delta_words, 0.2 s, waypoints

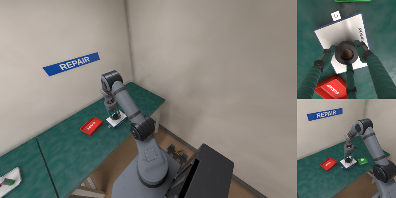R -301 747 559, 0 100 0, 96 0 -28, 56. Camera 809, 0 69 73, 100 0 0

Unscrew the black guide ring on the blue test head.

R away 1 ccw 2 open 11
